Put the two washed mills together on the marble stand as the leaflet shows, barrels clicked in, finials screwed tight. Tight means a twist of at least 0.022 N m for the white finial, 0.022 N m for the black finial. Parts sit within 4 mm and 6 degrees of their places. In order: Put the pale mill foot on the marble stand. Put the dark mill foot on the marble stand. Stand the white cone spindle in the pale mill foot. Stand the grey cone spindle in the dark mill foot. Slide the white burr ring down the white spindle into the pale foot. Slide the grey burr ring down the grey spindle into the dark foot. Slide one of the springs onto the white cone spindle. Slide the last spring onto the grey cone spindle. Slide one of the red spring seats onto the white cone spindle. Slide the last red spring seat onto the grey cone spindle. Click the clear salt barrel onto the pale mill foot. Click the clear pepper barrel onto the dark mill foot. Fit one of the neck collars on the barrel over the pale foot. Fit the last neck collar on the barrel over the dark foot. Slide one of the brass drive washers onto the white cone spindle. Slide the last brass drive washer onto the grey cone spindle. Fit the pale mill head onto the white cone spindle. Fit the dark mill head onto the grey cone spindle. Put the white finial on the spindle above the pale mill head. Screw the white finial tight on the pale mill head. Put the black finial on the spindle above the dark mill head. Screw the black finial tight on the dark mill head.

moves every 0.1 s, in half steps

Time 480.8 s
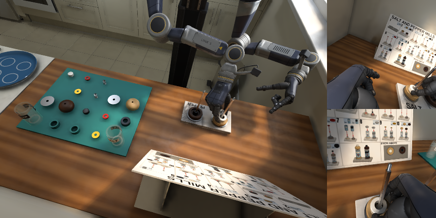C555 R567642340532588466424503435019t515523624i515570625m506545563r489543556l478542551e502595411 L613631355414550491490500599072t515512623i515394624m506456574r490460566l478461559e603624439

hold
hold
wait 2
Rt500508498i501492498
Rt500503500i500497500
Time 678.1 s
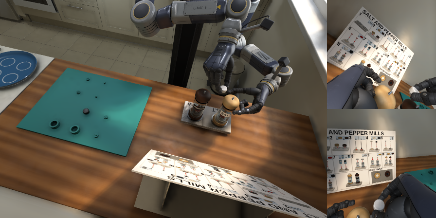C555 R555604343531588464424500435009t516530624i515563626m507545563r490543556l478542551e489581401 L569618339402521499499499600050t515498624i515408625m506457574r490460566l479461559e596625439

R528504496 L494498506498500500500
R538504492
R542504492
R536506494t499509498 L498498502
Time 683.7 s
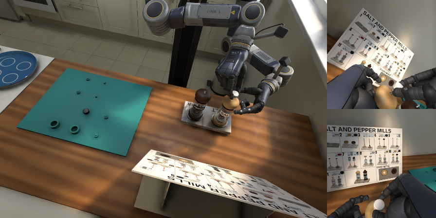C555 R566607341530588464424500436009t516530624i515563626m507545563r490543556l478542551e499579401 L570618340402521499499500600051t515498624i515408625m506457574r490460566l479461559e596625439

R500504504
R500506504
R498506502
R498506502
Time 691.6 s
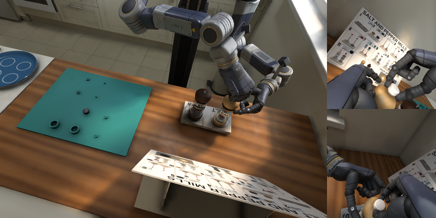C555 R567610340518598511563497422008t515531624i515563626m507545563r490543556l478542551e480578400 L569618340402521499499500600051t515498624i515408625m506457574r490460566l479461559e596625439

Rt500507498i501493498
Rt500499500i499501500
Rt500498500i499502500 L498498502
Rt500497500i500503500
Rt500496500i500504500
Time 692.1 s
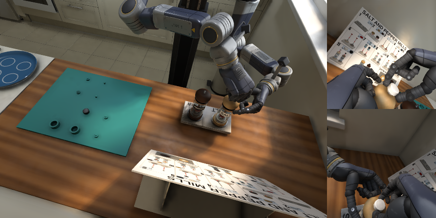C555 R567610340518598511563497422013t515528624i515567626m507545563r490543556l478542551e480578400 L569618340402521499499500600051t515498624i515408625m506457574r490460566l479461559e596625439

Rt500491500i500509500m500498503r500499502l501498503
Rm500498507r500498506l500499503
R500498502m499499509r500499505l501498505
Ri500501500l500499503
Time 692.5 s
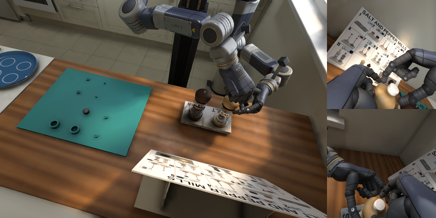C555 R567610340518598511562497422024t515520624i515575626m506543571r490541562l479540556e480578400 L569618340402521499499500600051t515498624i515408625m506457574r490460566l479461559e596625439

Rm500501504r500500502l500500503
Rr500500502l500500502
Rt500497500i500503499r500500502
R498494504t500488500i500511499r500500502l501500501
R498492504t500481500i500519500l501500501 Lt500494500i500506500
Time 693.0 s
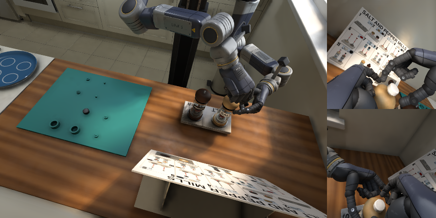C555 R567609340518598511563497422031t515515624i515579625m507544574r490541564l478540558e480578400 L569618340402521499499500600051t515498624i515408625m506457574r490460566l479461559e596625439

R498488502t500484500 Lt500486500i500514500
R498488502500504500500r500499501l500499501 Lt500486500i500514500
R498488506496516500500 Lt500494500i500507500
R498488510490528502500 Lt500494500i500507500m500500499r500500499
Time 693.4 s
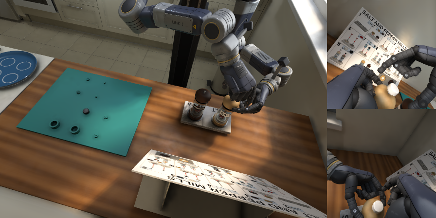C555 R567607340518598509558496419054t515499624i515594626m507544574r490540566l478539559e479577400 L569618340402521499499500600035t515488624i515419625m506457574r490460566l479461559e596625439

R498490514488532502500e490500500 Lt501482498i502518498m500500497r500500497l500500498
R500496516490534502500e494500500 Lt502472495i503528494l501500497
R500500516490534502500 Lt502472495m500500497r500500497
R502502516488532502500 Lt502469494i503530493m500500497r500500497l501499497
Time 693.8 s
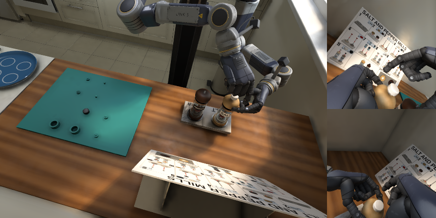C555 R567606342517598496536490407054t515499624i515594626m507544574r490540566l478539559e478578400 L569618340402521499499500600033t515487624i516421625m506456571r490460563l479461557e596625439

R502504516488532500500 Lt502469493m500500497r500500497
R500506516488534500500 Lm500500497r500500497l500500498
R500506514488534502500 Lm500500497r500500497l500500498
R502506514490532502500
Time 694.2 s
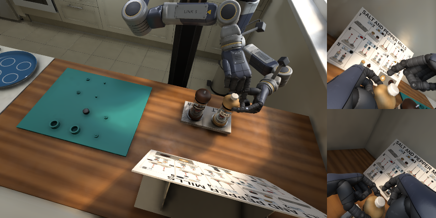C555 R567608344514598483513481403054t515499624i515594626m507544574r490540566l478539559e482580401 L569618340402521499499500600033t515486624i516421625m506456567r490460559l479460554e596625439

R502508512490530502500e528500500 Lm500500497r500499498l500499498
R500508508492524502500
R498506506496514500500
R498506504 Lm500499498r499499499l500499499
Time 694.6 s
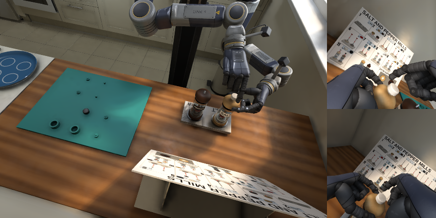C555 R568610345510597476496476403054t515499624i515594626m507544574r490540566l478539559e488581401 L569618340402521499499500600033t515486624i516421626m506456564r490459557l479459552e596625439

R498504502
hold
Lt503470494r500499499
hold
hold
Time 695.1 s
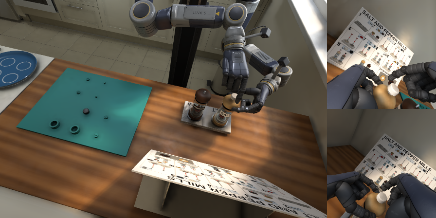C555 R568610345510597476495476403054t515499624i515594626m507544574r490540566l478539559e488581401 L569618340402521499499500600033t515486625i516421626m506455563r490458556l478458551e596625439

R504504506 L500498502
R506510510 L502498502
R498510516
R488504520
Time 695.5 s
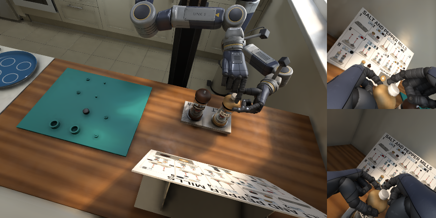C555 R568612347510597476495476403055t515499624i515594625m507544574r490540566l478539559e488582401 L570618340402521499499500600033t515487625i516421626m506455563r490458556l478458551e596625439

R482498520
R480498520
R488500524i500497500
R496500526i501496501
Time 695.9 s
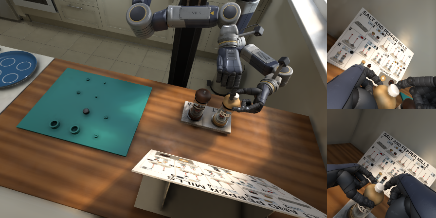C555 R565612351510597476495476403056t515499624i514597625m507544574r490540566l478539559e484584402 L570618340402521499499500600034t515487625i516422626m506455563r490458556l478458551e596625439

R506498526i501496501
R514498524i502496501e512494496
R522498518i502497500 Lt504468493i502528493r500499500
R526500508
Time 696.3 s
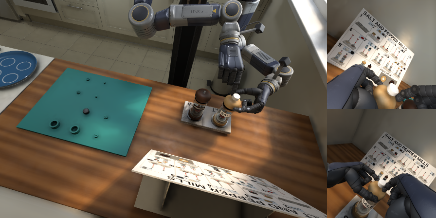C555 R567612355510596476495476403053t515499624i514591626m507544574r490540566l478539559e486584402 L570618339402521499499500600034t515487625i516421625m506455563r490458556l478458551e597625439

R526500496
R518498488i501502500
R510498484i501504500
R502498478i500505500
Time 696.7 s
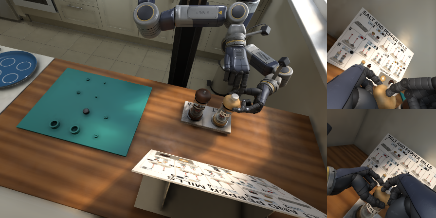C555 R572612352510597476496476403053t515499624i517591626m507544574r490540566l478539559e490583402 L569618340402521499499500600033t517487625i515421625m506455563r490457556l478458551e596625439

R494498478i499505500 Lt501470493i503529493
R486498482
R478498488i498502499
R474498498
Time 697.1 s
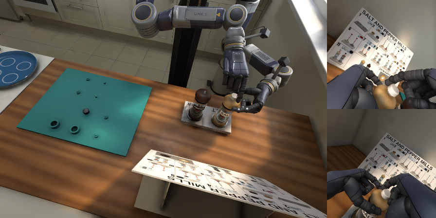C555 R569612348510597476496476403056t515499624i516597625m507544574r490540566l478539559e489583402 L569618340402521499499500600034t516487625i514421625m506455563r490457556l478458551e596625439

R474498508
R478498516i499498500
R486500522i499497501e486502502
R494500526i500496501e492500500
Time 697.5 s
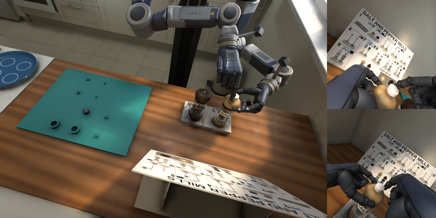C555 R565612351510597476495476403056t515499624i514598625m507544574r490540566l478539559e484584402 L570618340402521499499500600034t516487625i514421625m506455563r490457556l478458551e596625439

R504498526i501495501
R512500524
R520500518i502497501
R524498510i502498501
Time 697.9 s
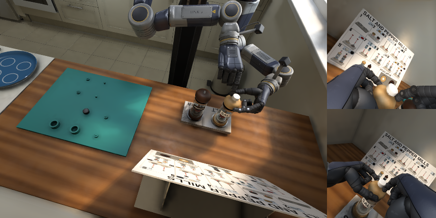C555 R567613355510597476495476403053t515499624i514591626m507544574r490540566l478539559e486584402 L570618339402521499499500600033t516486625i514421625m506455563r490457556l478458551e597625439

R524498500 Lt500470493
R520498490i502502500
R514498484i501503499
R506498478i501505499
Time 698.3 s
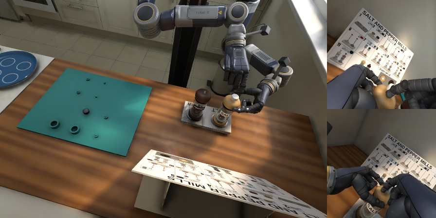C555 R572612352510597476496476403052t515499624i516590626m507544574r490540566l478539559e490583402 L570618340402520499499500600033t515486624i514421625m506455563r490457556l478458551e596625439

R496498478i500506499
R486500480i499506499
R478498486
R474498494i498502499
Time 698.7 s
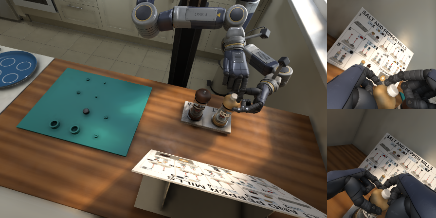C555 R569613348510597476496476403056t515499624i517597625m507544574r490540566l478539559e489583402 L569618340402520499499500600033t515487624i514421625m506455563r490457556l478458551e596625439

R474498504i498500500e478500500
R478500514i498498500e480502502
R484500522i499497501e484504502
R490500526i499496501
